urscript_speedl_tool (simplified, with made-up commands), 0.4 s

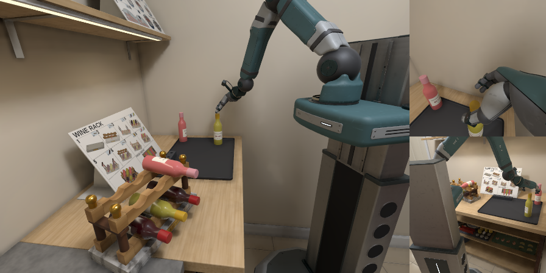R 63 248 1138, -65 76 10, 15 0 99, 63, tips 15 8 125, 21 85 126, 4 86 125. Base. Camera 462, -1 34 94, 100 4 0

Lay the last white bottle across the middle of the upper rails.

speedl(in_tool([-0.032, -0.001, 0.039, 0.00, 0.00, 0.00]), a=5)
rq_move(88)
set_thumb([0.000, 0.000, 0.000])
set_index([0.000, 0.000, 0.000])
set_middle([0.000, 0.000, 0.000])
set_base([0.000, 0.000, 0.000])
